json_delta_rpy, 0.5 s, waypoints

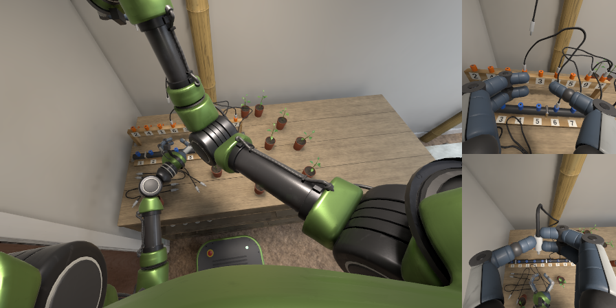R 654 161 1498, 77 -1 -64, 3 -100 5, 4, tips 0 -12 126, 12 9 130, -12 10 130. L 561 162 1097, 99 -1 -17, -1 -100 0, 28, tips 0 23 129, 12 -22 131, -12 -22 130. Base. Camera 101 -7 1708, 50 -7 -86, -13 -99 0

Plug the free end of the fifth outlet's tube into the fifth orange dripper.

{"right": {"position": {"x": 0.1, "y": -0.2, "z": 0.0}, "grip": 0.00, "thumb": {"thumb_x": 0.0, "thumb_y": 6.0, "thumb_z": -2.4}, "index": {"index_x": 0.0, "index_y": -6.8, "index_z": -3.8}, "middle": {"middle_x": 0.0, "middle_y": -6.8, "middle_z": -3.9}}, "left": {"thumb": {"thumb_x": 0.0, "thumb_y": 0.7, "thumb_z": -0.2}, "index": {"index_x": 0.0, "index_y": 0.1, "index_z": 0.1}, "middle": {"middle_x": 0.0, "middle_y": -0.3, "middle_z": 0.1}}, "base": {"forward": 0.0, "left": 0.1, "turn_left": 0.0}}
